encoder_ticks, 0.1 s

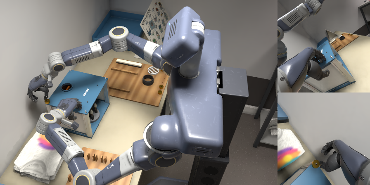R joints 23 87 -95 53 78 -48 21, 704 -130 1014, 0 0 -100, 96 26 0, 28, tips 12 28 123, 24 71 125, 6 71 126, -10 40 66, -21 39 60. L joints 14 58 -62 61 105 -68 -71, 511 -87 1000, -5 -42 -91, 13 90 -42, 34, tips 15 -22 124, 21 -71 125, 4 -71 125, -12 -72 121, -27 -73 109. Torso joints 649. Base. Camera 66 735 2055, 13 -68 -72, -98 -18 0
2308,3036,964,2656,2940,1500,2283,28,12,28,123,24,71,125,6,71,126,-10,40,66,-21,39,60,2209,2707,1344,2739,3247,1279,1238,34,15,-22,124,21,-71,125,4,-71,125,-12,-72,121,-27,-73,109,649,0,0,2048

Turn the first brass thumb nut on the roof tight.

2331,3049,949,2709,2932,1498,2320,37,12,19,124,24,71,125,6,72,125,-10,40,65,-21,39,60,2207,2712,1340,2736,3242,1278,1245,33,15,-22,124,21,-71,125,4,-70,127,-12,-72,121,-27,-73,109,644,0,0,2048
